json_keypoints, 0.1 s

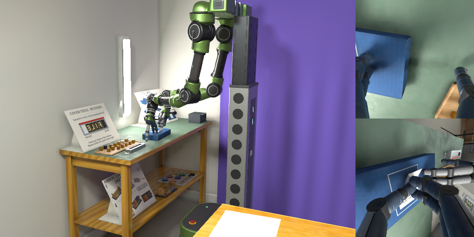R 471 -49 76, -6 74 -67, -5 67 74, 0, tips 0 -6 146, 12 0 145, -12 0 144. L 471 101 39, 3 -13 -99, -10 99 -13, 126, tips 0 75 146, 12 -75 146, -12 -75 146. Base. Camera -691 2249 618, 40 -90 -19, -91 -41 1
{"right": {"points": [478.0, -136.9, 156.7, 471.7, -55.2, 68.4, 470.7, -41.8, 83.2], "thumb": [0.0, -6.2, 145.6], "index": [11.5, 0.0, 144.5], "middle": [-11.5, 0.3, 143.5]}, "left": {"points": [467.4, 116.0, 157.8, 463.4, 172.9, 29.4, 478.2, 28.8, 48.1], "thumb": [0.0, 75.0, 145.6], "index": [11.5, -74.7, 146.0], "middle": [-11.5, -74.7, 146.1]}, "base": [0.0, 0.0, 0.000]}

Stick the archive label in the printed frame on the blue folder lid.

{"right": {"points": [479.4, -138.0, 161.0, 472.8, -56.2, 72.9, 471.8, -42.8, 87.7], "thumb": [0.0, 5.8, 139.6], "index": [11.5, -5.0, 142.5], "middle": [-11.5, -0.7, 142.5]}, "left": {"points": [465.4, 108.8, 144.8, 459.0, 171.1, 21.5, 474.1, 34.7, 28.3], "thumb": [0.0, 74.3, 145.5], "index": [11.5, -57.2, 151.8], "middle": [-11.5, -58.7, 151.1]}, "base": [0.1, -0.2, 0.000]}
